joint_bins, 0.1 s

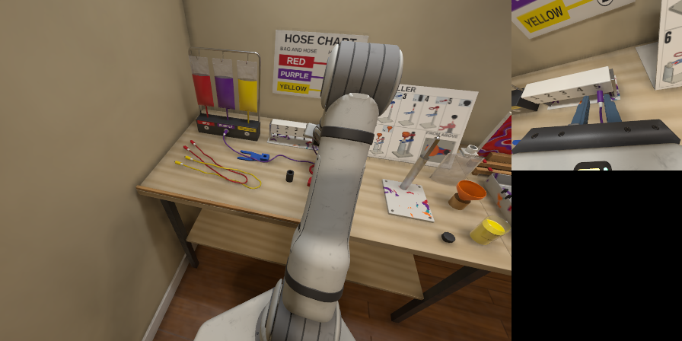R joints 41 31 110 -40 -15 -134, 590 -411 107, 69 -37 -62, -60 -77 -20, 26. Torso joints 414. Base. Camera -2 117 649, 65 -29 -70, -41 -91 0

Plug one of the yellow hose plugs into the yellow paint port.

124 123 134 119 124 131 60 128 128 128 128
